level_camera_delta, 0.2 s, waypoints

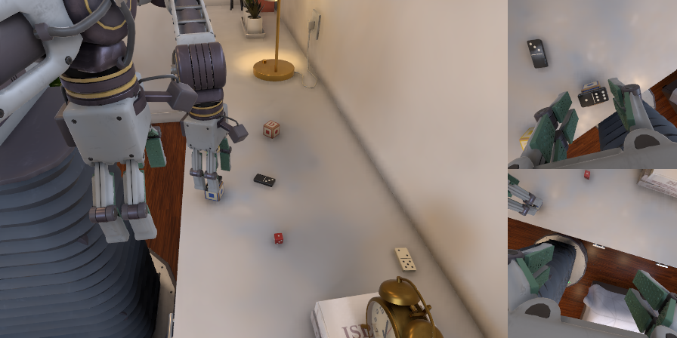R -141 286 281, 1 100 1, 12 1 -99, 112. L -87 443 506, 0 100 -1, -27 0 -96, 60. Camera 510, 0 65 76, 100 0 0

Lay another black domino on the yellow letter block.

R500500500 L528467511500504500500
